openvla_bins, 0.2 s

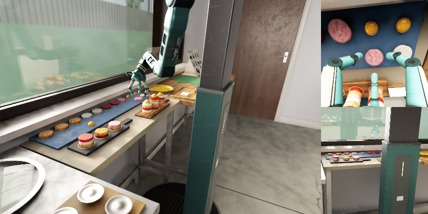R -142 -86 1297, -5 94 35, 86 -14 48, 65, tips 0 -41 152, 35 20 152, -36 21 152. Base. Camera 426, 4 -94 -35

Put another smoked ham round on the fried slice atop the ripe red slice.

127 138 131 128 128 128 112 128 128 128 128 128 128 128 128 128 128 128 128
